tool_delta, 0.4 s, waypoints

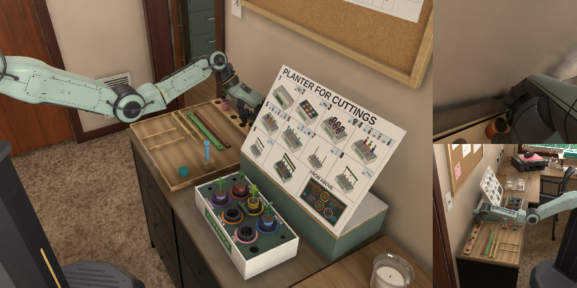R 117 759 1147, 5 100 -3, 92 -5 -38, 37, tips 19 28 149, 31 85 150, 9 84 150, -13 48 80. Base. Camera 1604, -1 60 80, 100 2 0

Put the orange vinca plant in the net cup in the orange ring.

R500499510498501500485t500507500i500491500m500491500r500500500 B500500500
